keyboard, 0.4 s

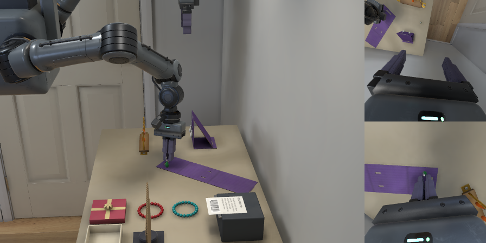R -52 761 1374, -6 98 -18, -95 0 32, 8. L 11 394 1668, 0 100 0, -6 0 100, 94. Base. Camera 798, 0 42 91, 100 1 0

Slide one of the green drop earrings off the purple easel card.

R> r3 x3
